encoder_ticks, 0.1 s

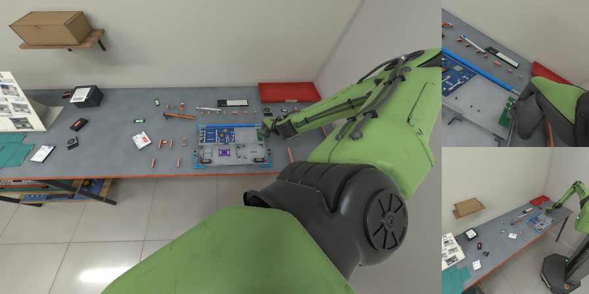R joints -57 100 113 -39 128, 377 -452 39, 6 6 -100, 85 -53 2, 0, tips 21 44 80, 17 48 125, 6 44 74, -10 40 66. Torso joints 719. Base. Camera 108 -36 658, 44 -27 -86, -53 -85 0
1396,3180,3335,1604,3509,0,21,44,80,17,48,125,6,44,74,-10,40,66,719,0,0,2048

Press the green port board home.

1398,3177,3336,1604,3505,0,21,44,80,17,48,125,6,44,74,-10,40,66,711,0,0,2048
